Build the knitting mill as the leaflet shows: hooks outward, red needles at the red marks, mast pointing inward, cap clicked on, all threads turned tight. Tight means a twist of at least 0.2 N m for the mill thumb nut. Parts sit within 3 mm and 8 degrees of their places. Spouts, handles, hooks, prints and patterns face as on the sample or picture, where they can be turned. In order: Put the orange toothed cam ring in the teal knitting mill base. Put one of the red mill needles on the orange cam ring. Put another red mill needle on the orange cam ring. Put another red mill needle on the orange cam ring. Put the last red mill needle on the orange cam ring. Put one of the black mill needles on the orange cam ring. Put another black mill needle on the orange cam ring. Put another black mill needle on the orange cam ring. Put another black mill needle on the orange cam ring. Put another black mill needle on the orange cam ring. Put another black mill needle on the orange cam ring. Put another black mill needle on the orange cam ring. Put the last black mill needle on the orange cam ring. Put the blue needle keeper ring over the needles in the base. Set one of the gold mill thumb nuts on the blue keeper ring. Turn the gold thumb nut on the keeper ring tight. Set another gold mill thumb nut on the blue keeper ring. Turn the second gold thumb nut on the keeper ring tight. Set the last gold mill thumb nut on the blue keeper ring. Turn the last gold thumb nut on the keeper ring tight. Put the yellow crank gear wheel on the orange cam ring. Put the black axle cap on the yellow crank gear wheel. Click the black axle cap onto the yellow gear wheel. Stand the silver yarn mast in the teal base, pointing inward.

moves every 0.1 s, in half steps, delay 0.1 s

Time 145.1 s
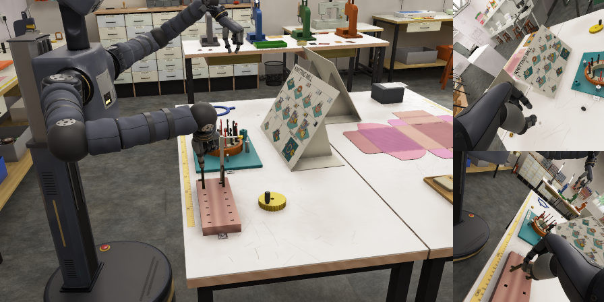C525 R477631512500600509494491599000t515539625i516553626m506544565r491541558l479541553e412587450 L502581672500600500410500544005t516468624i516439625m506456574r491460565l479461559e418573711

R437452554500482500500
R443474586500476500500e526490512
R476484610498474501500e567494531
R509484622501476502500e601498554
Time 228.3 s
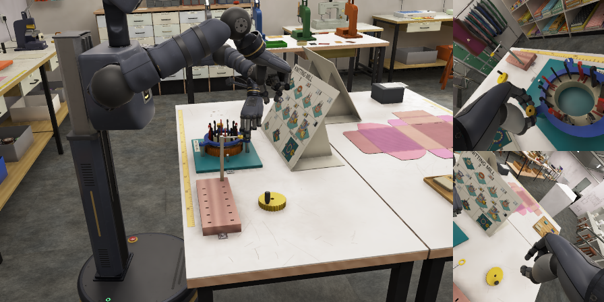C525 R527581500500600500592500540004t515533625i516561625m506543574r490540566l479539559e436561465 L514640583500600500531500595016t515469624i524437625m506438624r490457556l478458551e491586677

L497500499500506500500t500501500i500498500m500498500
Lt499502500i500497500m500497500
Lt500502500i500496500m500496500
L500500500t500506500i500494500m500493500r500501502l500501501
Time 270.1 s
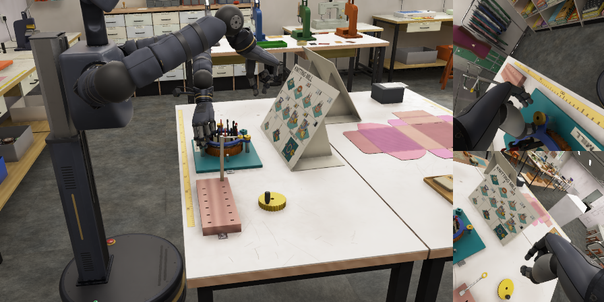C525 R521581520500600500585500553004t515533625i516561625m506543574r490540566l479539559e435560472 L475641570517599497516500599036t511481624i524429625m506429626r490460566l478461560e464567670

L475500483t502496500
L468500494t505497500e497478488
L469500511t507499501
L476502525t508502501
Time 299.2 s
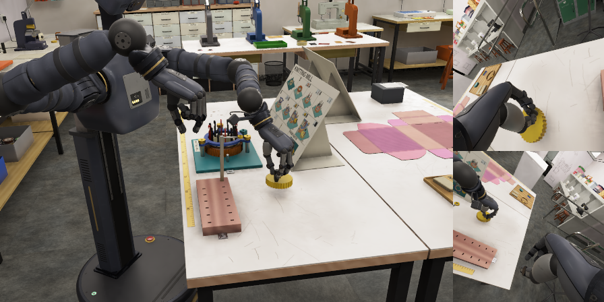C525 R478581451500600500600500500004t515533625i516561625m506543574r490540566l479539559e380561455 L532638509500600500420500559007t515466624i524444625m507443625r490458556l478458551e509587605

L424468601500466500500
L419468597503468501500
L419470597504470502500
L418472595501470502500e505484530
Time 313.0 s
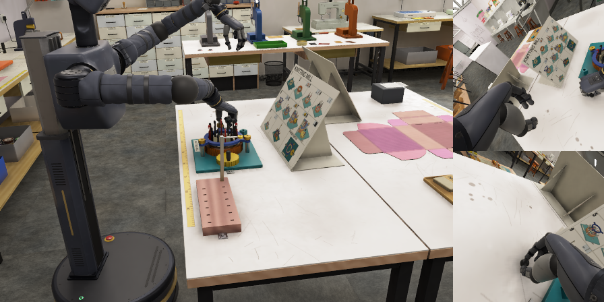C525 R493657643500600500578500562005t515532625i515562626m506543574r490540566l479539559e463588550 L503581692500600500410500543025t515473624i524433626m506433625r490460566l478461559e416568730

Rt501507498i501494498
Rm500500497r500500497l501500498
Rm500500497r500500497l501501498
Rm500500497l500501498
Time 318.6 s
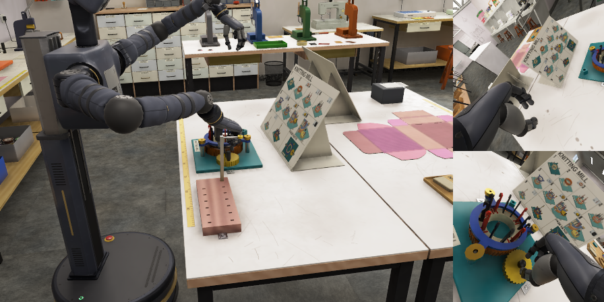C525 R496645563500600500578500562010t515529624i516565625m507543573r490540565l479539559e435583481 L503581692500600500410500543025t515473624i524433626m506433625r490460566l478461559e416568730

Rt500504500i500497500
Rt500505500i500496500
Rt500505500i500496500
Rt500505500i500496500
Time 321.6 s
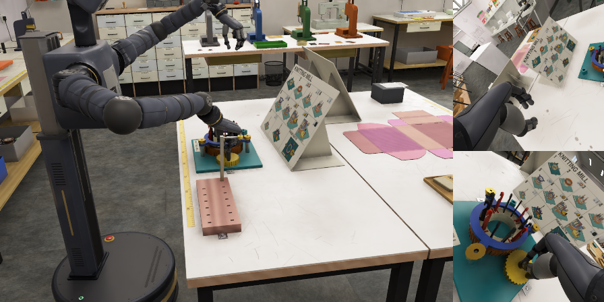C525 R496646564501600500578499562000t514542624i516553625m507544566r490542559l478541554e435584481 L502581692500600500410500543025t515473624i524433626m506433625r490460566l478461559e416568730

hold
R502524499i501495499
R502514499t502506499i501496499r500500501
R502504499t501506499m500500501l501499501
R500496500t501506499i500497499
R498494501t501501499i500500499m500500503r500500502l500500502e499492498
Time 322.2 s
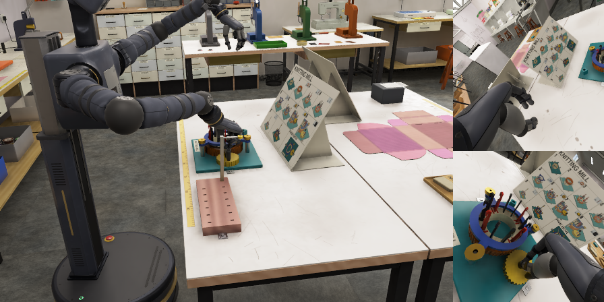C525 R496646564500600500578500562000t515542625i517553626m507544567r490542560l478541554e435584481 L503581692500600500410500543025t515473624i524433626m506433625r490460566l478461559e416568730

Rt501492500i499507500m500499505r500498503l500499503e500490500
Rt501486500i499511500m500500506r500498504l501498503
Rt500487500i499511500m500500502r500499505l501499503
Rm500500502r500500502
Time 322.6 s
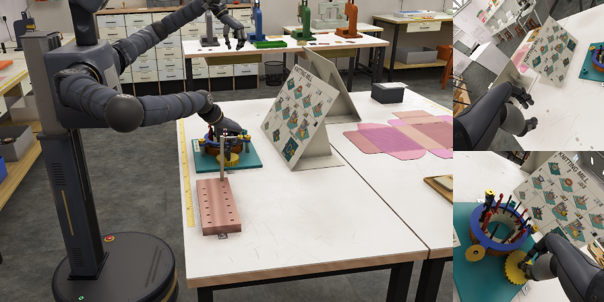C525 R496645564500600500578500562001t516535625i516559625m507543572r490540563l479539557e435582481 L503581692500600500410500543025t515473624i524433626m506433625r490460566l478461559e416568730

Rr500500502
Rl500500501
hold
hold
R502502499
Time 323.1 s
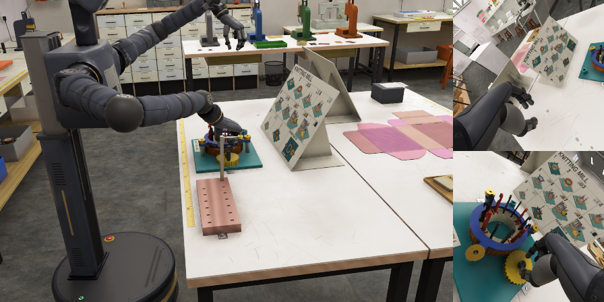C525 R496645564500600500578500562012t515528624i515566625m507543574r490540566l479539559e435583481 L503581692500600500410500543025t515473624i524433626m506433625r490460566l478461559e416568730

R502508499
R500514500
R498516501
R500516500
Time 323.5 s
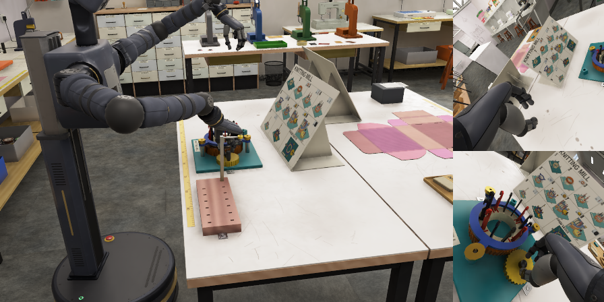C525 R496647564500600500578500562012t515527624i515566625m507543574r490540566l479539559e435583481 L503581692500600500410500543025t515473624i524433626m506433625r490460566l478461559e416568730

hold
R500502500
hold
Rt500505500i500496500
hold
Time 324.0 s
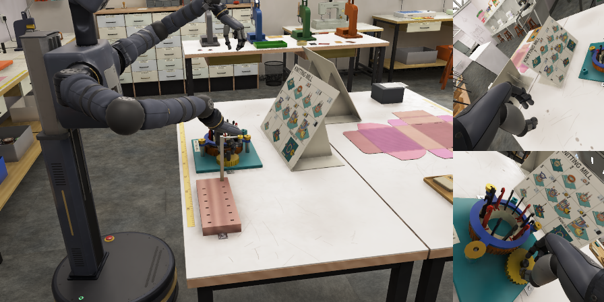C525 R496649564500600500578500562012t515528624i515566625m507543574r490540566l479539559e435584481 L503581692500600500410500543025t515473624i524433626m506433625r490460566l478461559e416568730

Rt500505500i500496500
Rt500499500i500495500
Rt500499500
Rt500503499i500499499
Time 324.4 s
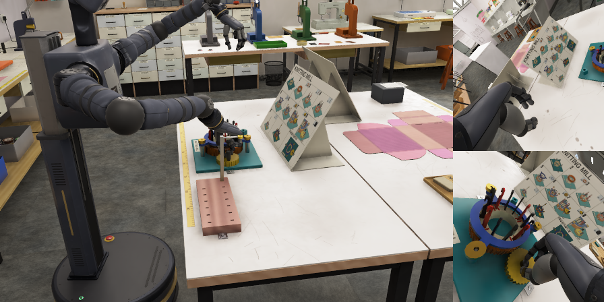C525 R496649564500600500578500562007t515530625i515561626m507543574r490540566l479539559e435584481 L503581692500600500410500543025t515473624i524433626m506433625r490460566l478461559e416568730

Rt500505499i500498499m500500499r500501498l500500499
Rt500506499m500500498l500501498
Rt500505499m500500497r500500497
Rt500504499i500497499l500500498
hold
Rm500500499
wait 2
R500498500
R500496500
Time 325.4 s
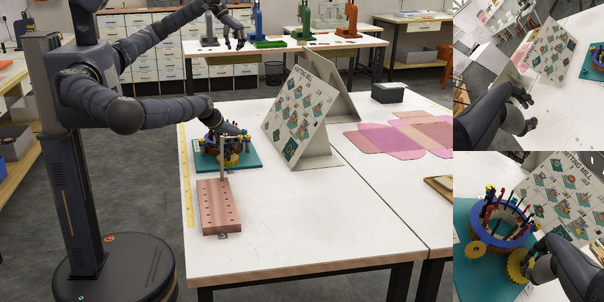C525 R496649564500600500578500562006t515531624i516561625m507544571r491540563l478539557e435584481 L503581692500600500410500543025t515473624i524433626m506433625r490460566l478461559e416568730

R500494500
R500494500
hold
hold
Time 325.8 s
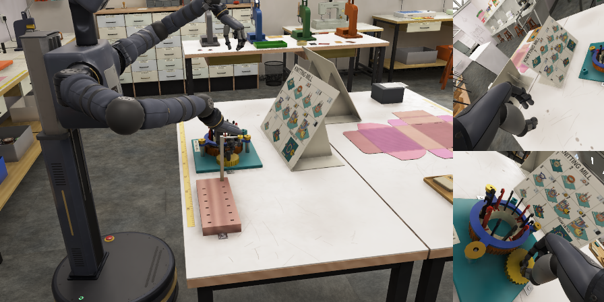C525 R496648564500600500578500562006t515531624i515561625m507544571r491540563l478539557e435584481 L503581692500600500410500543025t515473624i524433626m506433625r490460566l478461559e416568730

hold
Rt500503500i500498500
Rt500501500i500499500
Rt500499500i500501500
Rt500498500i500502500
Rt500497500i500504500
Rt500497500
Rm500500502r500500501l500500501
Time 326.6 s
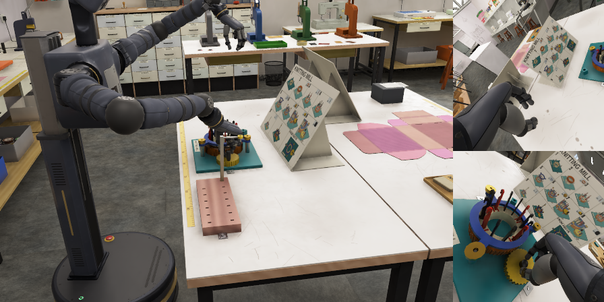C525 R496648564500600500578500562010t515529625i516563626m507544571r491540563l478539557e435584481 L503581692500600500410500543025t515473624i524433626m506433625r490460566l478461559e416568730

Ri499502500r500500502l500500502
Rm500500502
Rm499500502r500500502l501500502
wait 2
R500498500t500501500
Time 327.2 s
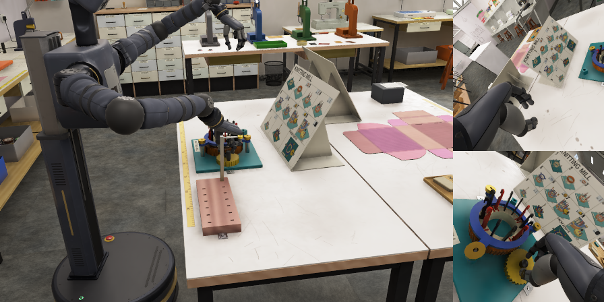C525 R496648564500600500578500562013t515527625i515566626m506544574r491540566l479539559e435584481 L503581692500600500410500543025t515473624i524433626m506433625r490460566l478461559e416568730

R500484500
R500466500
R499436498500498500500
R498410494500496500500i500499500
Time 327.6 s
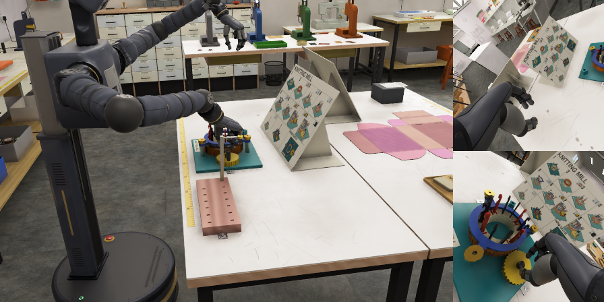C525 R496643564500600500578500562012t515528625i515566626m506544574r491540566l479539559e435582481 L503581692500600500410500543025t515473624i524433626m506433625r490460566l478461559e416568730

R498392485500490500500
R497388473500482500500e477458486
R496396453500466500500e468468480
R495412432502454499500
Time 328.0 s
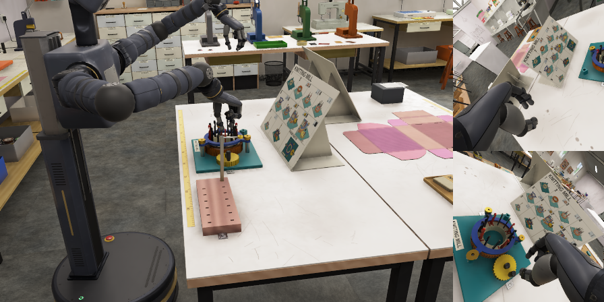C525 R495620559501600500571499570012t515528625i515566626m506544574r491540566l479539559e431574478 L503582692500600500410500543025t515473624i524433626m506433625r490460566l478461559e416568730

R493442419503444501500
R494470413503438501500
R493490412504436500500
R493500412504436500500
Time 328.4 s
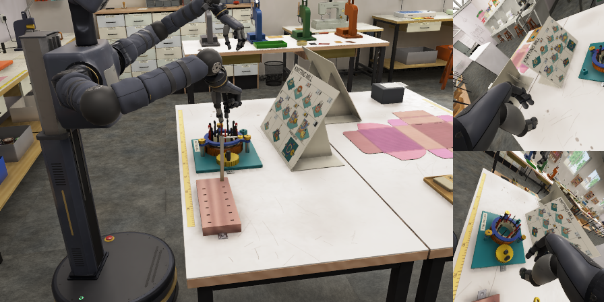C525 R494608542501600503536497593012t515528625i515566626m506544574r491540566l479539559e424575474 L503581692500600500410500543025t515473624i524433626m506433625r490460566l478461559e416568730

R494502416502438499500
R496504427502446499500e515502509
R496514453501464502500
R499520479498484501500
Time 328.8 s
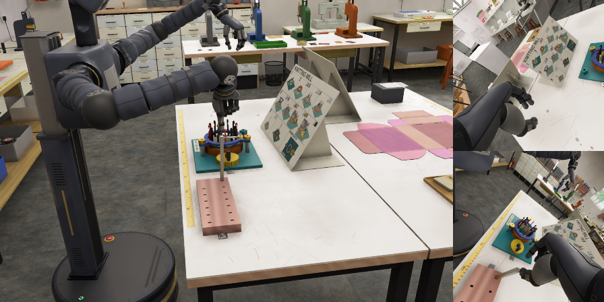C525 R493609525501600506495494600012t515528625i515566626m506544574r491540566l479539559e425577474 L503581692500600500410500543025t515473624i524433626m506433625r490460566l478461559e416568730

R498516494
R499504498498498501500
R500500500
hold
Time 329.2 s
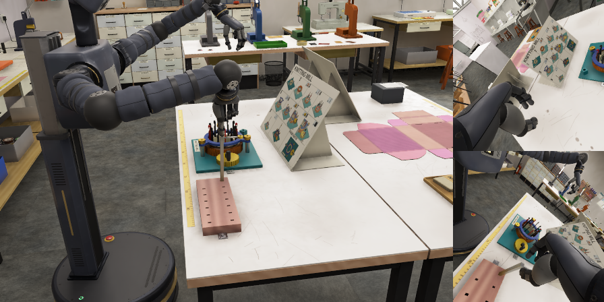C525 R492611523500600505490495599012t515528625i515566626m506544574r491540566l479539559e426578474 L503581692500600500410500543025t515473624i524433626m506433625r490460566l478461559e416568730

hold
hold
R500508500
R500516500
R502522499
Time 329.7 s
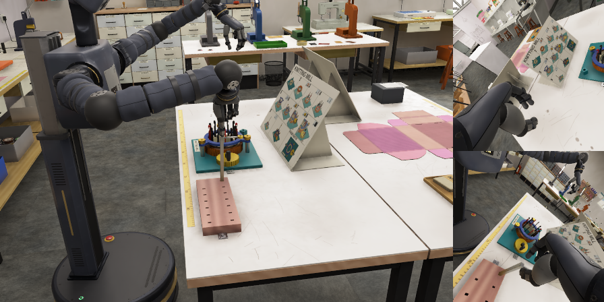C525 R493612524499600505490495599012t515528625i515566626m506544574r491540566l479539559e426578474 L503581692500600500410500543025t515473624i524433626m506433625r490460566l478461559e416568730

R502526499
R500524500
R500518500
R500510500
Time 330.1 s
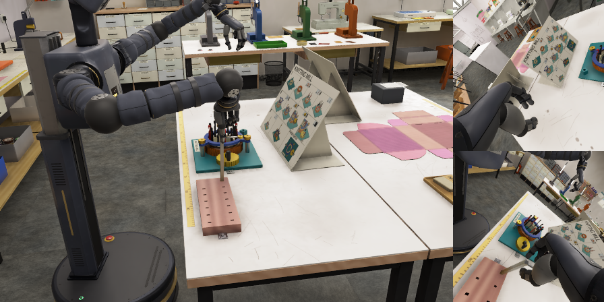C525 R493617523499600505490495599012t515528625i515566626m506544574r491540566l479539559e426580474 L503581692500600500410500543025t515473624i524433626m506433625r490460566l478461559e416568730

hold
hold
Rt500506500i500495500
Ri500494500
Rt500506500i501494500
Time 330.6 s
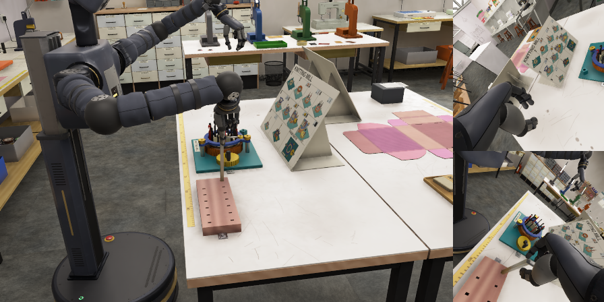C525 R493618523499600505490495599010t515529625i515565626m506544574r491540566l479539559e426581474 L503581692500600500410500543025t515473624i524433626m506433625r490460566l478461559e416568730

Rt500506500i501494500
Rt500506500i501494500
Rt500506500i501494500
Rt501505498i501495498
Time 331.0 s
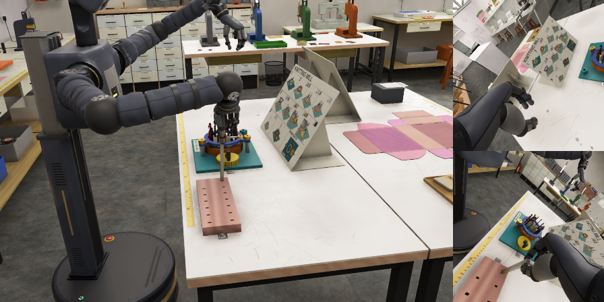C525 R493618523499600505490495599000t515536625i516558626m506544574r491540566l479539559e426581474 L503581692500600500410500543025t515473624i524433626m506433625r490460566l478461559e416568730

Rt501509496i501491496m501500497r499500498l500500498
Rt501510496i501489496r500500497
Rt501511496i502489496m500500497r500500497l501500497
Rt501511497m500500497r500500497
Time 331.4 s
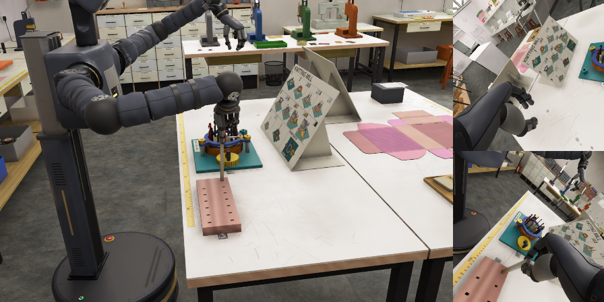C525 R493618523499600505490495599000t515537625i516557626m507544572r490540564l479539558e426581474 L503581692500600500410500543025t515473624i524433626m506433625r490460566l478461559e416568730

Rm500500497r500500497l501500497
hold
R500498500t501513496i501488496m500500497r500500497l500500498
R498488501t501514495i501487495m500500497l500500498
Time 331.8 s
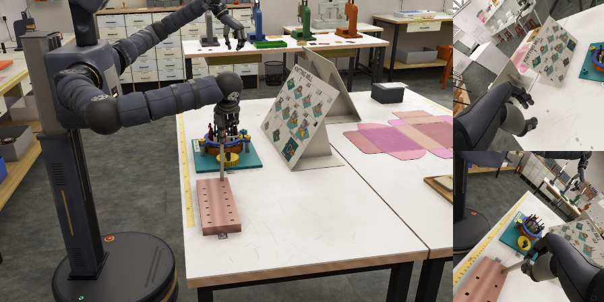C525 R493618523499600505490495599000t515537625i517557626m506544568r491540561l480539555e426581474 L503581692500600500410500543025t515473624i524433626m506433625r490460566l478461559e416568730

R498476501t502514495m500500497r500501497
R500454500i502486495m500500497l500501498
R502434503500504500500e506470506
R511422524500518500500m500501498r499501499
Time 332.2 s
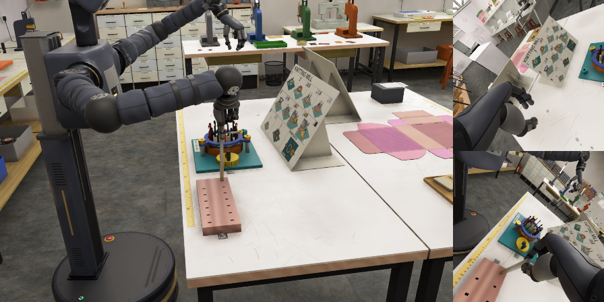C525 R493613523499600505490495599000t515537624i516557626m507544565r491540558l479540552e426579474 L503581692500600500410500543025t515473624i524433626m506433625r490460566l478461559e416568730

R519422545500534500500
R528438563500548500500t502513496r499501499l500501499
R534460571499556498500
R535480577499558498500
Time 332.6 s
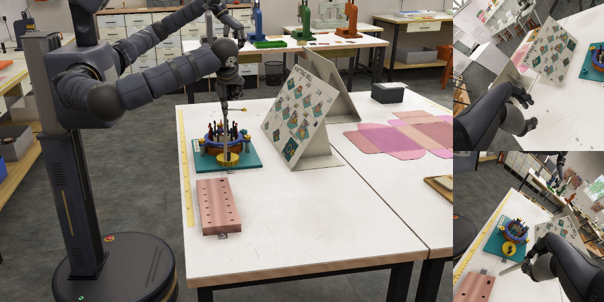C525 R497597532501600505514495599000t515537624i516557626m507545563r490541557l479541551e428572476 L503581692500600500410500543025t515473624i524433626m506433625r490460566l478461559e416568730

R535492577501560497500r500502499l500501500
R535498577501560497500e516470518
R532500577501560497500e521462525
R529500579499558498500
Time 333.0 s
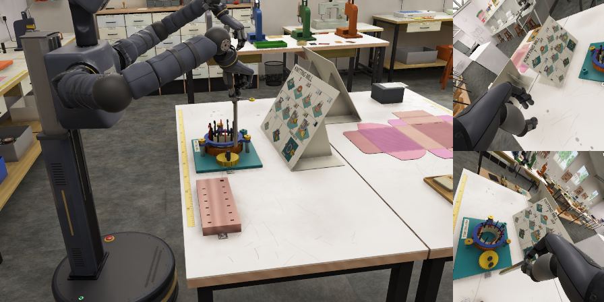C525 R505595549503600503555495584000t515537625i516556626m507545563r490543556l478542551e431567480 L503581692500600500410500543025t515473624i524433626m506433625r490460566l478461559e416568730

R526502581500558500500
R521500581502560499500
R516500580501560497500
R511500581499560498500e543448582
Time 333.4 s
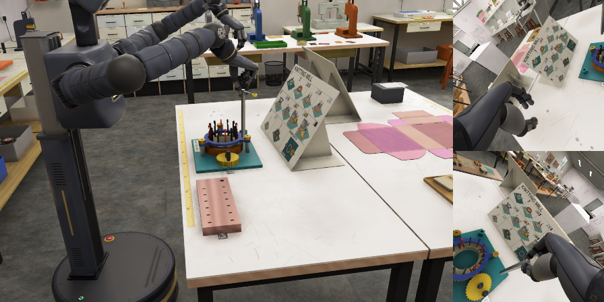C525 R511595566504600501585495552000t515537625i516556626m507545563r490543555l478542551e439559489 L503581692500600500410500543025t515473624i524433626m506433625r490460566l478461559e416568730

R508500583500562500500e544450595
R504498585500562500500e542454606
R500498585499560498500e537460617
R497500585499560498500e530468625
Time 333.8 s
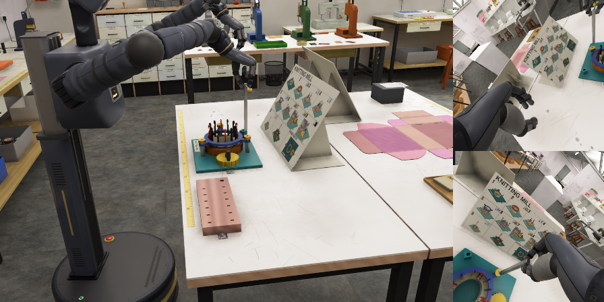C525 R512595584505600499599495510000t515537625i516556626m507545563r490543555l478542551e448548509 L503581692500600500410500543025t515473624i524433626m506433625r490460566l478461559e416568730

R495500584500560500500e525478631
R495502584500558500500e519490637
R493504583500558500500
R494512575500552500500e511528626
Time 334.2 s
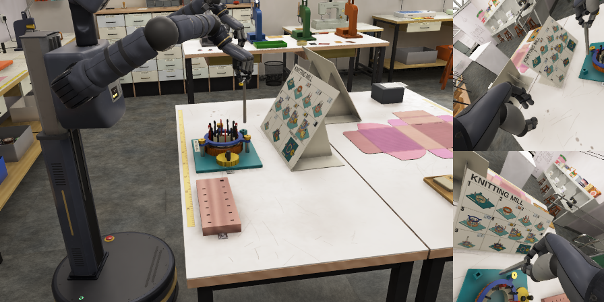C525 R512595602504600496594495466000t515537625i516556626m507545563r490543555l478542551e454543538 L503581692500600500410500543025t515473624i524433626m506433625r490460566l478461559e416568730

R496520564500544500500e512550604
R499526539500528500500e512550566
R498530515500514500500e508536528
R498524501e509524506
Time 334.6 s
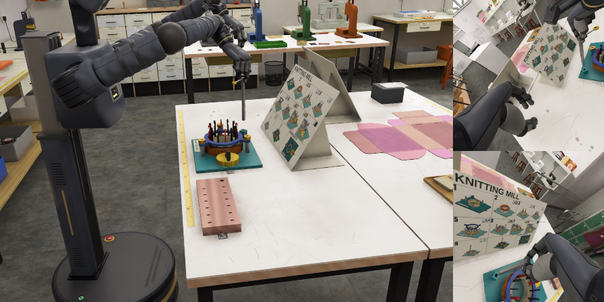C525 R511599616502600495578495438000t515537625i516556626m507545563r490543555l478542551e456552560 L503582693500600500410500543025t515473624i524433626m506433625r490460566l478461559e416568730

R499518498e509518499
R500514500e507518496
R500516500e508518497
R500514500
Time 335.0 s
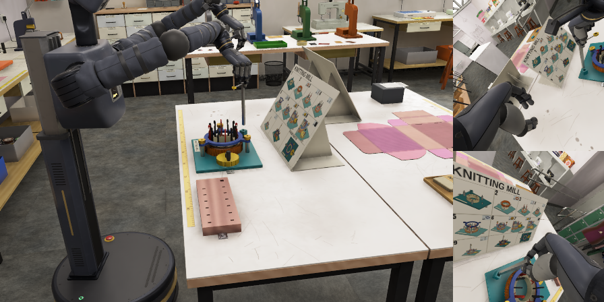C525 R511603616502600495577495436000t515537625i516556626m507545563r490543555l478542551e458556561 L503581692500600500410500543025t515473624i524433626m506433625r490460566l478461559e416568730

R500512500
hold
hold
hold
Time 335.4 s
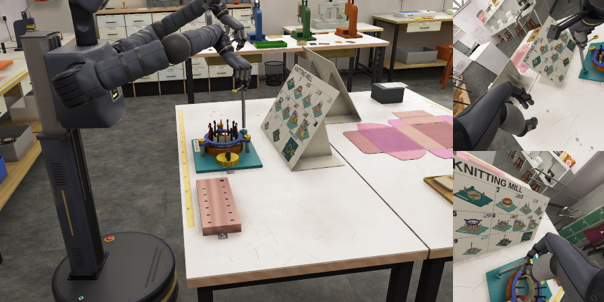C525 R511606616502600495577495436000t515537625i516556626m507545563r490543555l478542551e459558560 L503581692500600500410500543025t515473624i524433626m506433625r490460566l478461559e416568730

hold
hold
hold
hold
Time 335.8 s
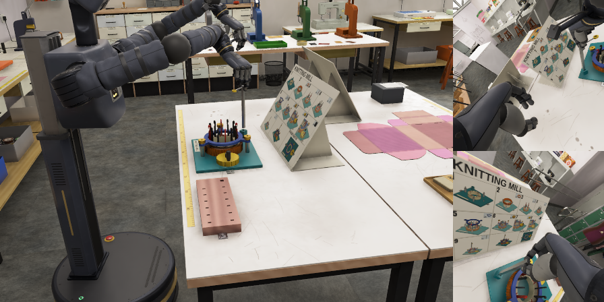C525 R511606616502600495577495436000t515537625i516556626m507545563r490543555l478542551e458558560 L503581692500600500410500543025t515473624i524433626m506433625r490460566l478461559e416568730

R499502498
R498502497
R498504497
R498502497
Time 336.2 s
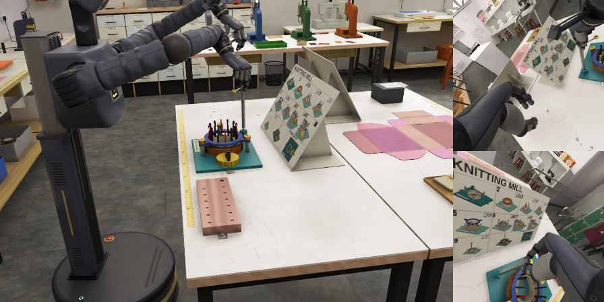C525 R511606616502600495577495436000t515537625i516556626m507545563r490543555l478542551e459558560 L503581692500600500410500543025t515473624i524433626m506433625r490460566l478461559e416568730

R498502497
R498502497
hold
hold
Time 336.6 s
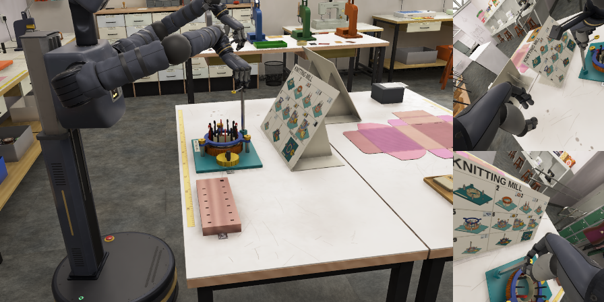C525 R510607615502600495577495436000t515537625i516556626m507545563r490543555l478542551e459559559 L503581692500600500410500543025t515473624i524433626m506433625r490460566l478461559e416568730

hold
hold
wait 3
R500502500
R501506502
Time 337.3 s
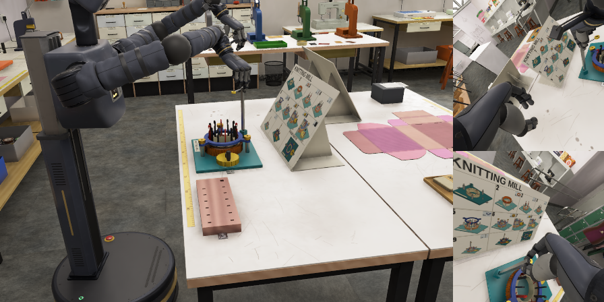C525 R510607615502600495577495436000t515537625i516556626m507545563r490543555l478542551e459559559 L503581692500600500410500543025t515473624i524433626m506433625r490460566l478461559e416568730

R500506500
R500506500
R500506500
hold
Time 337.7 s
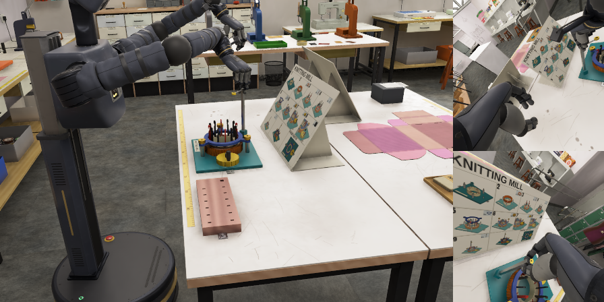C525 R510608615502600495577495436000t515537625i516556626m507545563r490543555l478542551e459559559 L503581692500600500410500543025t515473624i524433626m506433625r490460566l478461559e416568730

R499502498
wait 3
R498502501t503522491i504478490m500500501r500500501
R499504503t505533484i507468483l501499501
R501510502t505536482i507465480
